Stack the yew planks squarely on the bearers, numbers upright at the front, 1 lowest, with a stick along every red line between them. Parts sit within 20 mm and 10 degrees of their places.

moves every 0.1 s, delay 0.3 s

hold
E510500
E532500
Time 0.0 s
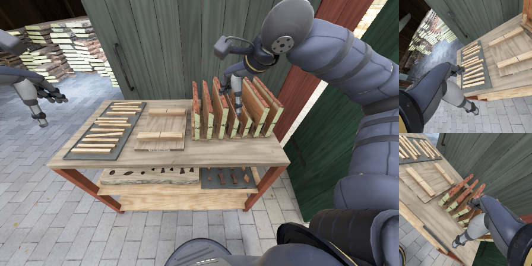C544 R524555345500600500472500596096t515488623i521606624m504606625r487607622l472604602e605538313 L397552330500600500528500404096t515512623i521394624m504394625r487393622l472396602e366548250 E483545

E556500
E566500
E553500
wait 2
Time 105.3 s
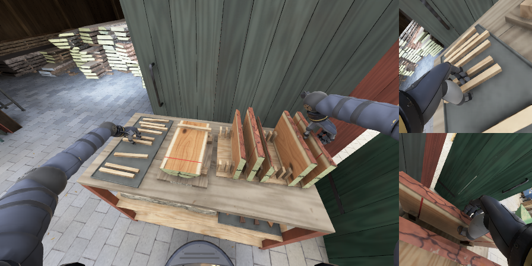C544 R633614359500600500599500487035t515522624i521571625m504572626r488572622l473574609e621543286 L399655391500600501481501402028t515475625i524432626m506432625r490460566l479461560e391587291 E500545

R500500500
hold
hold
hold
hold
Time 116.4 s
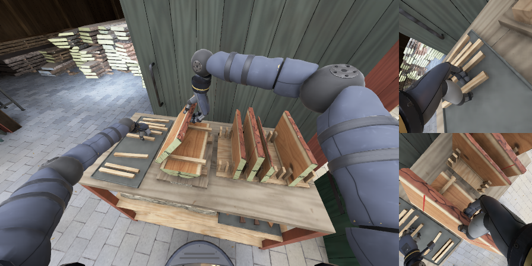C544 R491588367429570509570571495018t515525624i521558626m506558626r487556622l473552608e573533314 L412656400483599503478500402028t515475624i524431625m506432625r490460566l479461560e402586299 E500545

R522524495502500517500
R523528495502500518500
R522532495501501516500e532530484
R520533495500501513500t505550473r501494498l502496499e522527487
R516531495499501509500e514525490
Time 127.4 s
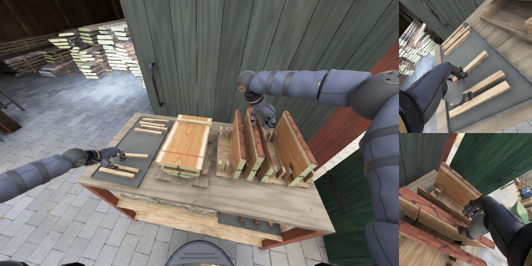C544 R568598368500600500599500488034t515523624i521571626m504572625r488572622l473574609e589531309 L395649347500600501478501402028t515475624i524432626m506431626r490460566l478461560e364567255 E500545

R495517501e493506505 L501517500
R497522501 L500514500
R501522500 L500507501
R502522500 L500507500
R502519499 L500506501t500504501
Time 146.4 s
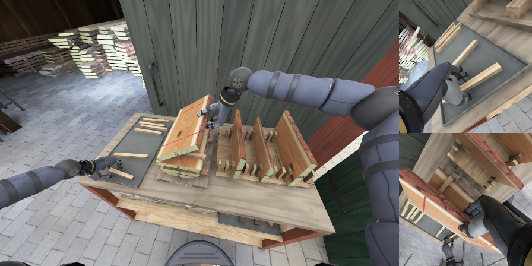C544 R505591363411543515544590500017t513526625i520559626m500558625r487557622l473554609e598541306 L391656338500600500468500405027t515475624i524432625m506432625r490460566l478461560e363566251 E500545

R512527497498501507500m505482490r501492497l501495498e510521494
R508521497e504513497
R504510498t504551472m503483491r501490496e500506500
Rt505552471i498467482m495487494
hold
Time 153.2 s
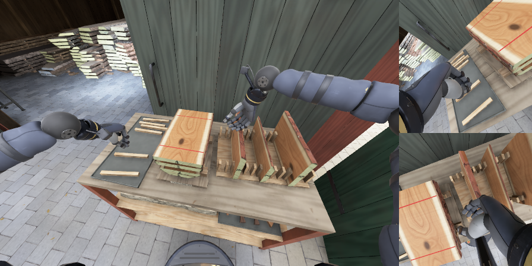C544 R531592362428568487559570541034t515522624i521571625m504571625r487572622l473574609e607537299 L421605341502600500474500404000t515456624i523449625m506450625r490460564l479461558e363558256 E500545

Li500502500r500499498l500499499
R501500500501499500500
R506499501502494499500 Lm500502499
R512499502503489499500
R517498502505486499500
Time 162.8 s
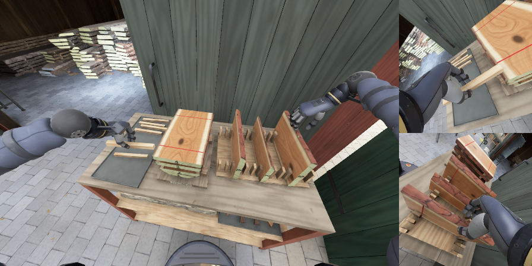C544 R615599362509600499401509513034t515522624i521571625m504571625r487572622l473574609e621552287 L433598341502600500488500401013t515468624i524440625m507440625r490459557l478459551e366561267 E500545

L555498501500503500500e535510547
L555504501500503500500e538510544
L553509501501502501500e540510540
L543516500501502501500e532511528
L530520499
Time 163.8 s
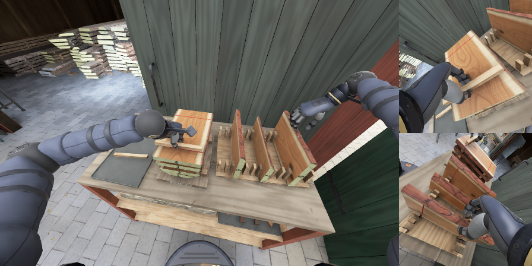C544 R615599362509600499401509513034t515522624i521571625m504571625r487572622l473574609e621552287 L477605341500600500481500402013t515468624i524440625m507440625r490458556l478459551e394573300 E500545

hold
Lt501488496i499506498m499506497r500499500
Lt500496499i500502499m500502499r500499500
L499499500t500501500i500499500m500499500r500501500
L500498500t500502500i500498500m500498500r500501500
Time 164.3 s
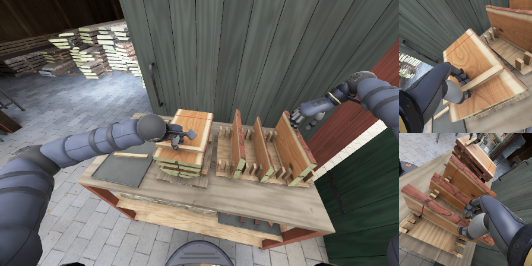C544 R615599362508600499401509513034t515522624i521571625m504571625r487572622l473574609e621552287 L477606341500600500481500402013t515468624i524440625m506440625r490458556l478459551e394573300 E500545

L500495500t500503500i500496500m500497500
L499485500t500504500i500496500m500496500
L494476501t500505500i500494500m500493500r500500503l500500503
L478477506499499500500t500503500m500495500r500501504l500501503
L461484511499498500500t500501500r500501507l501502506
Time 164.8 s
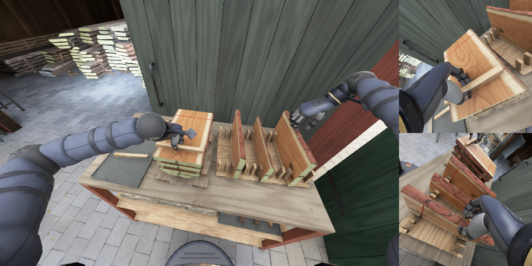C544 R615599362509600499401509513034t515522624i521571625m504571625r487572622l473574609e621552287 L477603341500600500481500402020t515472624i524436625m506437626r490458556l478459551e394572300 E500545

L451495514
L448505515500498500500r500501504l500500503e467493467
L449514516r500500502l500500502
L452520515500498500500r500500502l500500502
L454525514
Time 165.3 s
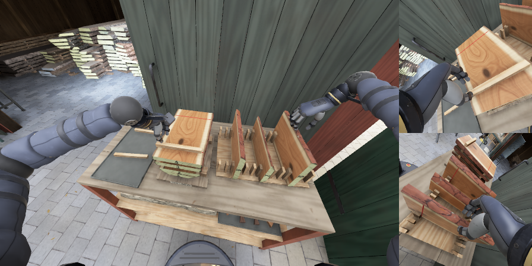C544 R615599362509600499401509513034t515522624i521571625m504571625r487572622l473574609e621552287 L457597347500600499483499401028t515475624i524432625m506432626r490459564l479461557e381567289 E500545

L455528514500498500500
L457532513
L459535513500498500500
L461536512r500500501
L462537512501499501500
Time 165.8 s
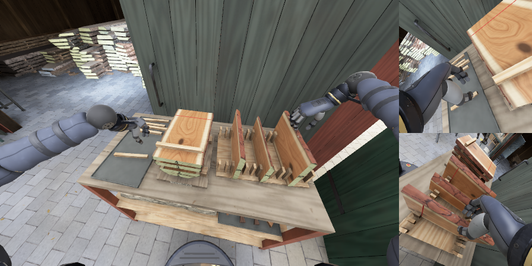C544 R615599362508600499401509513034t515522624i521571625m504571625r487572622l473574609e621552287 L431611355500600499486499401028t515475624i524432625m506432626r490460565l479461559e371568274 E500545

L463538512501498501500
L464540511501498500500
L466541510501498500500e501506499
L469541510
L476535508501499500500
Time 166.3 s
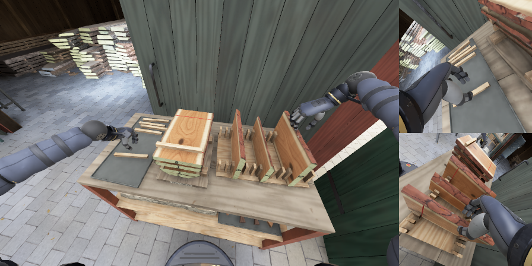C544 R615599362508600499401509513034t515522624i521571625m504571625r487572622l473574609e621552287 L411632362500600499489499401028t515475624i524432625m506432626r490460566l479461559e369571269 E500545

L484529505
L492516502500499500500
hold
L500499500
hold
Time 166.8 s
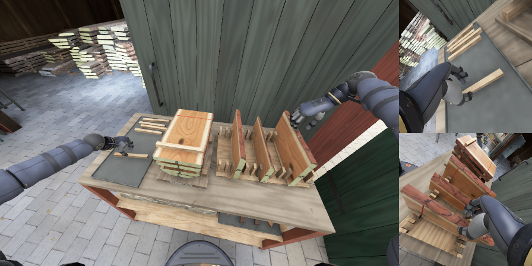C544 R615599362509600499401509513034t515522624i521571625m504571625r487572622l473574609e621552286 L399649366501600500491500400028t515475624i524432625m506432626r490460566l479461559e371575270 E500545

hold
hold
hold
L500499501
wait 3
R500509500 L500508500
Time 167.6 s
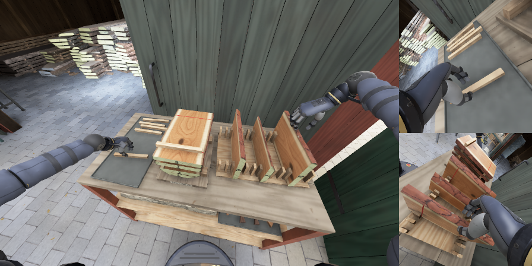C544 R615599362509600499401509513034t515522624i521571625m504571625r487572622l473574609e621552287 L399649366500600500492500400028t515475624i524432625m506432626r490460566l479461559e371575270 E500545

R499518500 L500515500
R499522500 L500518499
R499521500 L500516500
R498520500500501500500 L500509500
R497518500
R498511500
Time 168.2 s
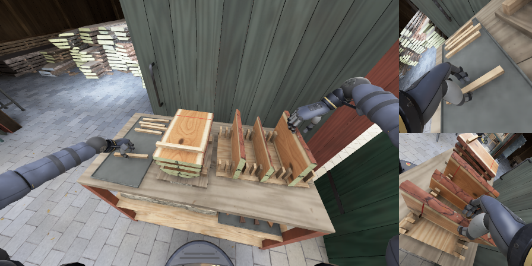C544 R615607362509600499401509513034t515522624i521571625m504571625r487572622l473574609e621556286 L399655366500600500491500400028t515475624i524432625m506432626r490460566l479461559e373578271 E500545

hold
hold
hold
hold
hold
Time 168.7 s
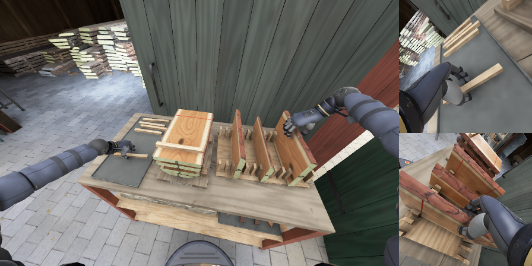C544 R614613362509600499401509514034t515522624i521571625m504571625r487572622l473574609e621558286 L399656366500600500491500400028t515475624i524432625m506432626r490460566l479461559e373579271 E500545

R501499499
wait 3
Ri500490500m500490500r500489500l500489500
hold
Ri500491500m500491500r500491500
hold
hold
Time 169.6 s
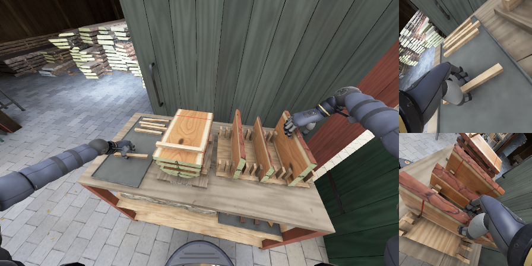C544 R614613362509600499401509514030t515522624i521567626m504567626r487567622l472569609e621558286 L399656366500600500492500400028t515475624i524432625m506432626r490460566l479461559e373579271 E500545

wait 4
R500499500t500505500i500494500m500495500r500494500l500496500 Lt500495500i500505500m500506500
L500499500
R500499500t500501500i500495500m500494500r500494500l500496500 Li500505500m500506500
Rt502522494i499489495m500495497r501496499l500494500 Lt500496500i500505500m500506500
Rt504541483i499480490m501491494r501494497 Lt500497500i500505500m500506500
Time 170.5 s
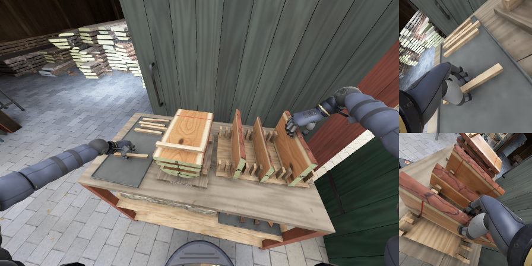C544 R614612362509600499401509514022t515523625i521559626m504559626r487559622l473561609e621558286 L399656366500600500492500400023t515473624i524434625m506434626r490460566l479461559e373579271 E500545

Rt507555470i498473485m501487492r501492496l500497500 Lt500501500i500505500m500501499
Rt507552471l501498499 L500500499t500497499i499502499m500503498
Rt507554470i494471485m500485493l501497499 Lt501489497i499503498m499505497r500500498l500500499
Rt507553470 Lt502482495i498505498m499508497r500500497l500500497
R500498500i497470484m501484492 L500498500t502481494i499507498m499508497l501500497
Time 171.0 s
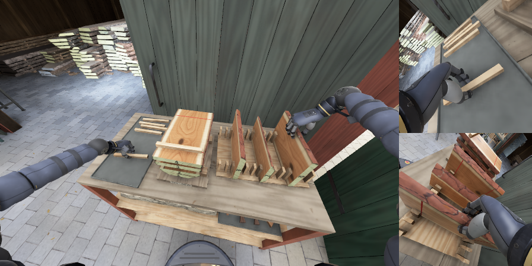C544 R614612362508600499401508513018t516525624i524557625m504558625r487557622l473556609e621558286 L399656366500600500491500400016t515471625i524440626m507440626r490460566l479461559e373579271 E500545

R501493500 L500489500t501483495i499508498r500500497
R501486500 L501479500i499509497m500509497r500500497l501499498
R500478500 L504470502m500509496l500500498
R499472499 L508464504r499500497l500500498
R498461499e502483499 L513458507500501499500l500500498
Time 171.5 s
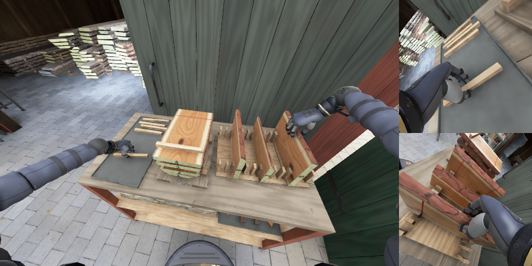C544 R614612361508600498401509513018t515525624i521557626m502557625r487557622l472556609e620557286 L399653366500600500491500400013t515468624i524440625m506440625r491460563l479461556e371577270 E500545

R498455499e501481499 L517453510r500500497l500499498e501487510
R496455498500503497500e501482498 L521452512500502499500e503487512
R492458497498506494500e502482497 L523454512r500499498l500499498e506490516
R484461495496510491500e503482495 L527456513e509492521
R476465493495512489500e501482496 L530458514500501500500
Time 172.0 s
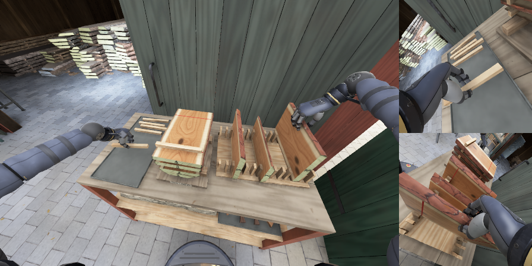C544 R614595361509600499401509513018t514525624i521557626m502557625r487557622l472556609e621550286 L406631370501600500490500400013t515469624i524440625m507441625r490460559l479460553e371571274 E500545

R472468492495513487500t504551471i498466482m503484492e499481499 L534462514500502500500m499508497r500499499l500499499
R471469492494514487500 L537466514
R470469492494514487500 L541470514501501499500
R470470491495513487500 L544475514501502500500r499499499
R470470491495513487500 L547479514
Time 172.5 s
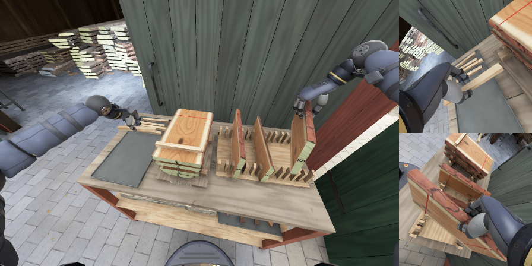C544 R604577358526596487409528531017t518526624i521560627m502557626r487554621l474553608e621540284 L423608378501600499488500401013t515469624i524440625m506441626r490459557l478458551e379566287 E500545

R470470491494513487500t502551471i498466481r501495498 L548483513500501500500
R472472492494512488500 L550488512e533492528
R474475492495510490500 L550492512500502500500
R477478492496508492500 L551494512501502500500
R482482494497506493500e486484506 L552498511
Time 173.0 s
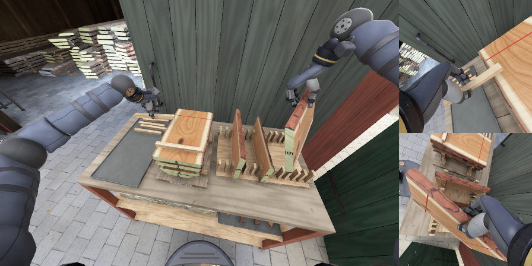C544 R589563354541586470428551547017t518526624i521560626m502557626r488555621l474553608e614531290 L449597386501600500485500401013t515468624i524440625m506441626r489458556l478458551e395564303 E500545

R490488496498503495500e490486503 L552502511501501500500
Re495494502 L549506510500502501500
Rt501551471m503483491 L539512508
L528516506501501500500
L513519502
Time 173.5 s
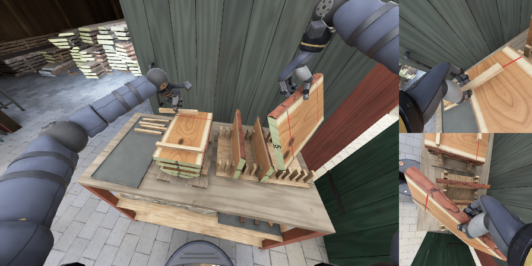C544 R581555351546580461440560552017t518526624i521559626m502557626r488555621l474553608e609525292 L477597393501600500482500402013t515468624i524440625m506441626r489458556l478458551e417563314 E500545

Ri498467482m496485492 L502518499
L497512498
hold
hold
hold
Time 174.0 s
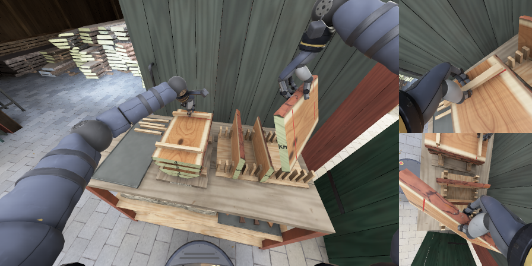C544 R581556351546580461439560552018t515526624i521558626m507558626r488556622l473554608e609525292 L487606395500600500481500402013t515468624i524440625m506441626r489458556l478458551e424567315 E500545

Rm499484492l501499500
hold
L498499498
Rm503483491 L498499497
hold
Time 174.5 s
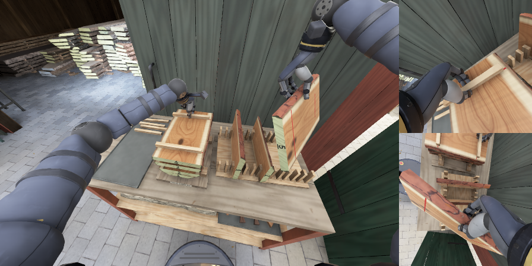C544 R581556351546580461439560552018t515526624i521559626m503558626r488556622l474553609e609525292 L487606395500600500481500402013t515468624i524440625m506441626r489458556l478458551e424567315 E500545

Lt500483494r500499500
R498496499
Lt500487496i499506498m500506497
Rm500484492l499499500 Lt500496499i500502499m500502499r500501500
Lt500501500i500499500m500499500
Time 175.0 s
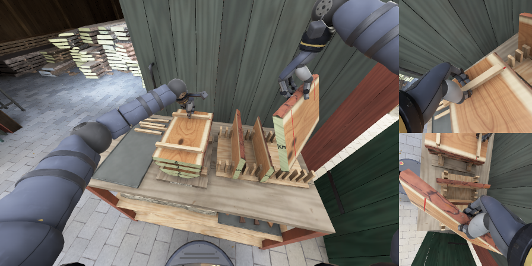C544 R581556351546580461439560552018t515526624i521559626m505558626r488556622l474553609e609525293 L487606395500600500481500402013t515468624i524440625m506441626r490457556l478458551e423567315 E500545

L499498499t500502500i500498500m500498500
Rl501498499 L499495499t500503500i500497500m500497500
L498485498t500504500i500496500m500496500
L494475495500499500500t500505500i500494500m500493500r500500503l500502503
L481475486500494500500t500503500r500501504l500501503
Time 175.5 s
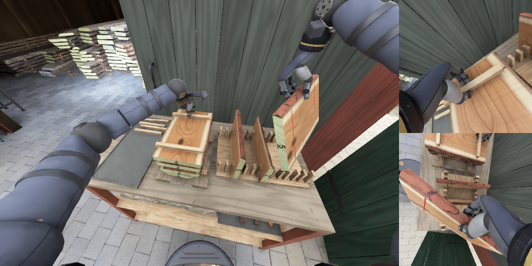C544 R581556351546580461439560552018t515526624i521558626m506558626r488556622l473553609e609525293 L487606395500600500481500402017t515471624i524438625m506439626r490458556l478458551e423567315 E500545

L467482477500490500500r500501507l501502506e467493491
L458493471500489500500l501501502e460498486
L455501469500490500500r500501505l500500502e458504481
L455506469500490500500l500500502e458506477
L455509469499491500500r500500502l500500502e460505475
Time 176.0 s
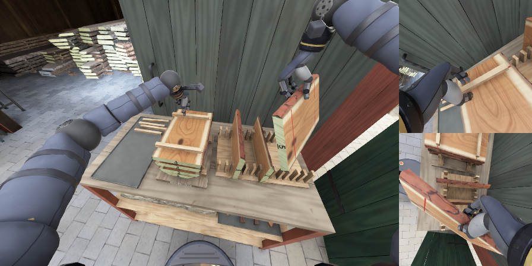C544 R581556351546580461439560552018t515526624i521559626m506558626r488556622l474553609e609525293 L477596388500600500491500400028t515475624i524432625m506432626r490459562l478460555e410563312 E500545

L456511468499491500500r500500501e461505472
L456512468499491500500l501500501e463504470
L456512469500491500500l501500501
L456512469500491500500
L456513469499491500500l500500501
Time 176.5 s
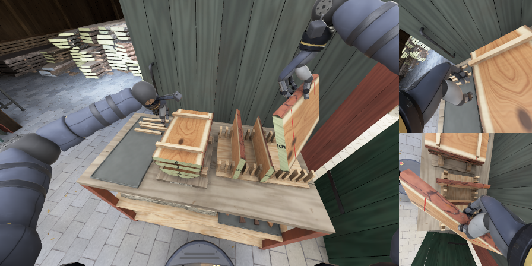C544 R581556351546580461439560552018t515526624i521558626m506558626r488556622l474553609e609525292 L453600372500600500509500400028t514475624i524432625m506431626r490460566l478460558e389566297 E500545

L456513469499492500500l500501501
L456513469500492500500
L456513470500492500500
L457513470500492500500
L457513469499492500500
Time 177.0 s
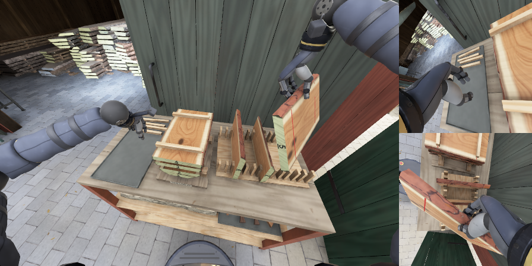C544 R581555351546580461439560552018t515526624i521559626m506558626r488556622l474553609e609525292 L430607356500600501525500403028t514475624i524432625m506431626r490460566l478461559e372566277 E500545

L456513469499491500500
L456513470500492500500
L457514470500493500500
L457514469500492500500
Rr501494498l502498499 L457514470500493500500
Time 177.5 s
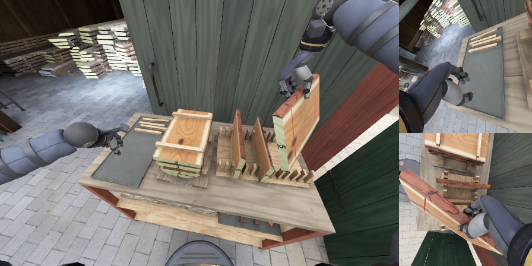C544 R581555351546580461439560552018t515526624i521559626m506558626r488556622l474553609e609525293 L406615340500600500541500409028t514475624i524432625m506431626r490460566l478461559e362559253 E500545

L459513471500494500500
L465511475500494500500
Rl501499499 L473508481500496500500
L485504490500498500500
L495502496
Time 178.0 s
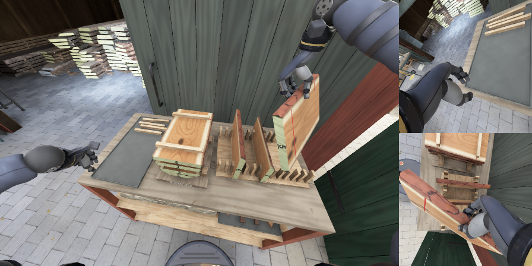C544 R581555351546580461439560552018t515526624i521559626m506558626r488556622l475553608e609525293 L383622324500600500552500415028t514475624i524432625m506431626r490460566l478461559e360547233 E500545

Rt504552471l500501500
hold
hold
hold
Rt505552471m499483491l498501500 B497500504
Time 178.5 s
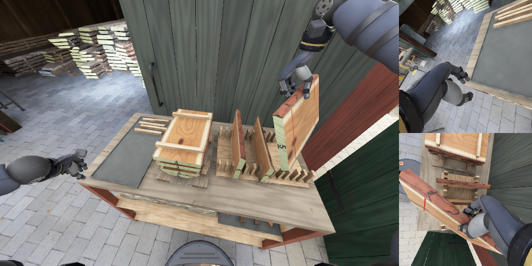C544 R581555351546580461439560552018t515526624i521559626m506558626r488556622l475554608e609525292 L378624320500600500554500416028t514475624i524432625m506431626r490460566l478461559e360545231 E500545

B487500514
B473499527
L497499494 B459499535
R495492490i497468483m496482490 B449499542
R497493490 L498497491 B443498551
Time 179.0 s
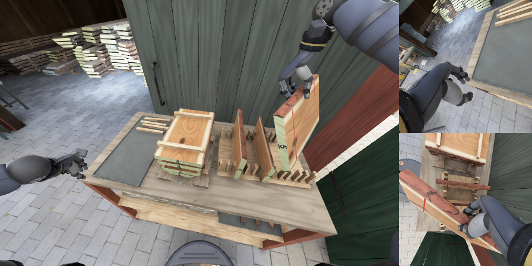C544 R581556351546580461439560552018t515525624i521558626m509558626r488556622l473555608e607525290 L378624320500600500554500416028t514475624i524432625m506431626r490460566l478461559e359545225 E500545

B441498557
R500497500498500499500m499483492r501493497 B442498556
B447499552
R500498502498500498500 B455499545
B467500535
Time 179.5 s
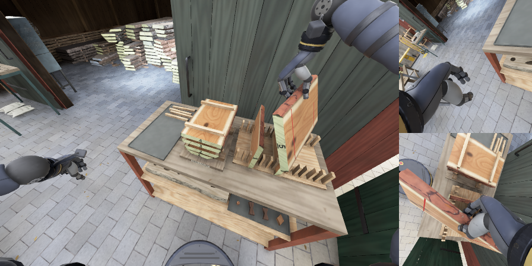C544 R581555351546580461440560552018t515526624i522559626m505558625r488557622l473555608e608525293 L378624321500600501554500416028t514475624i524432625m506431626r490460566l478461559e361544226 E500545

Rt506552471m497482490 L501500501 B480500521
R501499503 B493501509
L502501505 B500501510
Ri496469483m496480489 B502501521
B501501536
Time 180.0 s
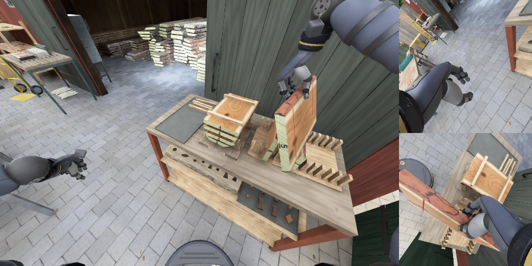C544 R581555351547579461440561552018t515525624i522558626m509558626r488557622l473556608e609525295 L378624321501600501554501416028t514475624i524432625m506431626r490460566l478461559e361545233 E500545

Rm497481490 L496500496 B500501548
R493493495i497468483m502486494 L495500495 B499501557
B500501563
R498497500m500485492 B500501569
B500501573
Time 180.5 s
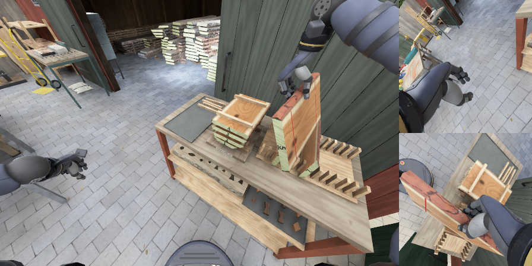C544 R581556351547579460440561551018t517525624i522559626m504557625r488555622l473556608e607525295 L378624320500600500554500416028t514475624i524432625m506431626r490460566l478461559e360544227 E500545

L500500499 B500501576
B500501576
B500501575
B500501571
B500501565
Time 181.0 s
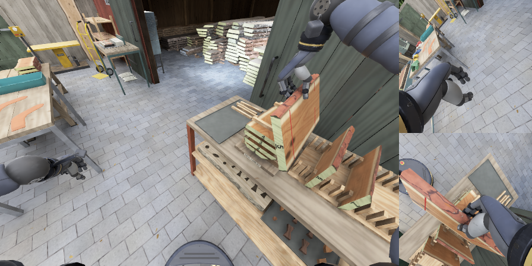C544 R581556351547579460440561551018t517526624i521559626m505558625r488555621l473556608e606525296 L378624320500600500554500416028t514475624i524432625m506431626r490460566l478461559e360544226 E500545

B500501556
B500501547
L500499499 B500501536
R500496498i497467482m500484492r500495498 B500501525
L500499500 B500501513
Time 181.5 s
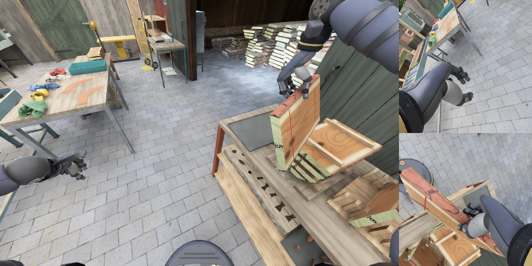C544 R581555351547579460440561551018t517526624i521559626m505558625r488556622l473556608e607525295 L378624320500600500554500416028t514475624i524432625m506431626r490460566l478461559e360544228 E500545

R501497498 L502499501 B503501501
L502499500 B510501489
B521500478
R500498502 L500501502 B532500466
B542499455
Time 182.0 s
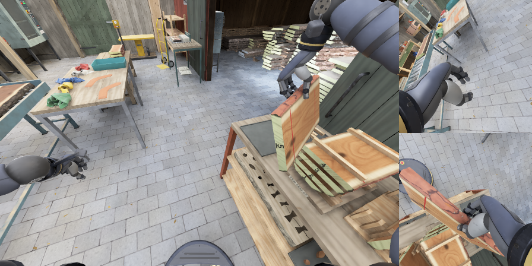C544 R581555351547579460440561551018t517526624i522559626m505558626r488556622l473556608e609525294 L378624321500600501554500416028t514475624i524432625m506431626r490460566l478461559e361545233 E500545

L501502504 B550498447
R501499502 B557497441
B562496437
R501497499 L501499500 B565495435
B567495435
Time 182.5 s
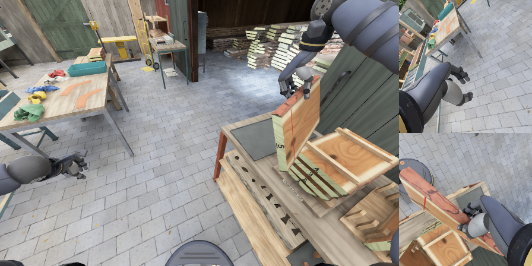C544 R581555351547579460440561551018t517526624i522559626m505558626r488556622l473556608e611525294 L379624321500600500554500416028t514475624i524432625m506431626r490460566l478461559e361545238 E500545

B567495437
Rt503551471r501494498 B564495439
B560495444
B555496451
L499498496 B548497459
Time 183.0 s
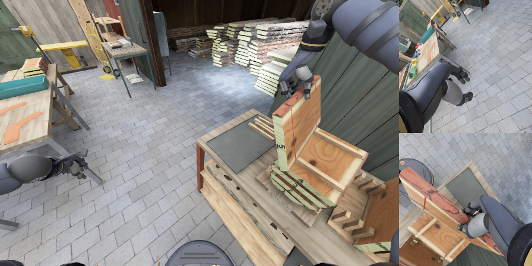C544 R582555351547579460440561551018t517526624i522559626m505558626r488556622l473556608e611525293 L379624321500600500554500416028t514475624i524432625m506431626r490460566l478461559e361545238 E500545

B539497467
B529498475
R497495496 L499499495 B519498486
R496494496 L498499494 B508498495
R496494495
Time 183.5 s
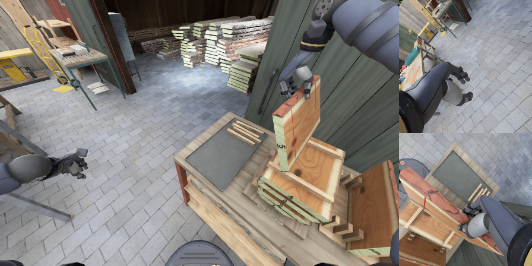C544 R582556350546579460440561551018t516526624i522559626m505558626r488556622l473556608e609525292 L378624321500600500554500416028t514475624i524432625m506431626r490460566l478461559e360545233 E500545

hold
hold
hold
hold
hold
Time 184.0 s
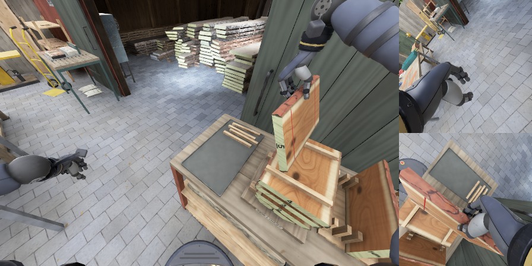C544 R581555351547579460440561551018t516526624i522559626m505558626r488556622l473556608e609525294 L378624321500600500554500416028t514475624i524432625m506431626r490460566l478461559e361545232 E500545

hold
hold
hold
R503493485499498499500e510495486 B500500500
R509491471500495500500e521495474
